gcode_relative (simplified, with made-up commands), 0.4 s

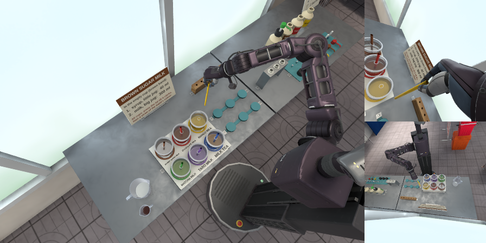R 543 -143 376, 1 0 -100, 95 32 1, 0, tips 13 31 104, 13 47 106, 6 37 56, -8 34 50, -18 34 45. Base. Camera 362 353 1186, 20 -32 -93, -82 -57 2

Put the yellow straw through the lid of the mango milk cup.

G91 G1 X-20.4 Y54.8 Z-2.9 A-0.3 B-0.2 C5.3 S0.0
